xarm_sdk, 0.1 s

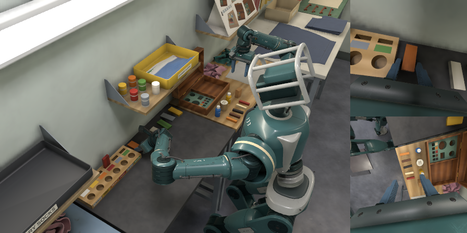R 311 -304 1082, 0 -1 -100, 100 -1 0, 58. L 588 186 826, 70 -4 -71, -5 -100 0, 41. Base. Camera -134 1045 1958, 40 -65 -65, -85 -52 0
right.set_servo_cartesian([310.9, -303.8, 1081.6, 179.9, 0.3, 89.6])
right.set_gripper_position(450)
left.set_servo_cartesian([587.7, 185.5, 826.1, 179.9, -44.9, -3.0])
left.set_gripper_position(315)
base.move(0.0, 0.0, 0.0)

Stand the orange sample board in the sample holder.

right.set_servo_cartesian([311.1, -303.8, 1081.5, 179.9, 0.3, 89.6])
left.set_servo_cartesian([591.8, 184.5, 822.1, 180.0, -44.9, -3.1])
